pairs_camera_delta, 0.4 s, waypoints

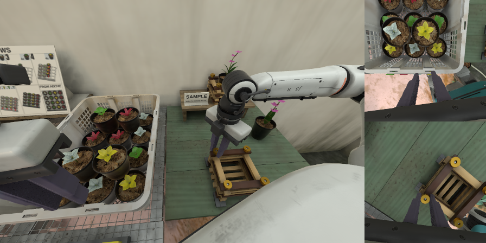R 129 109 458, 0 73 68, 56 56 -60, 23. L -211 140 223, -1 73 68, 97 -15 17, 35. Base. Camera 1303, 0 -73 -68

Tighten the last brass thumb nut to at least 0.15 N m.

R: position x=+0 y=+0 z=+0 rotation rx=+0.4 ry=+5.3 rz=+4.9 grip=+15 | base forward=+0 left=+0 turn_left=+0.0
